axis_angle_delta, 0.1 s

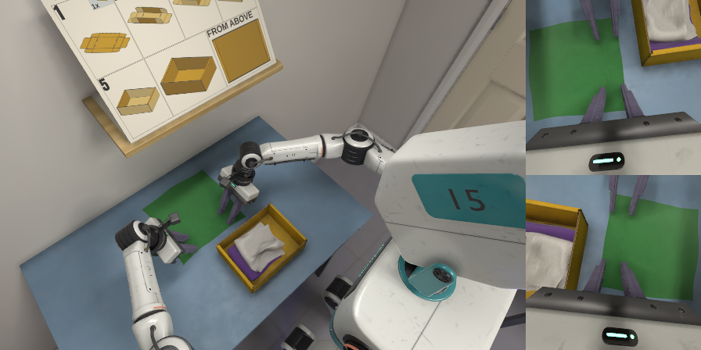R 565 69 22, 3 42 -91, 100 -8 0, 35. L 579 214 22, -4 -42 -91, -100 9 0, 36. Base. Camera 184 331 969, 36 -41 -84, -73 -68 2

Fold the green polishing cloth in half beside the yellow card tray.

right position: -0.1 -0.2 -0.4; rotation: 0.12 -0.96 -0.23 0.1
left position: -0.1 -0.2 -0.4; rotation: -0.29 -0.29 -0.91 0.1
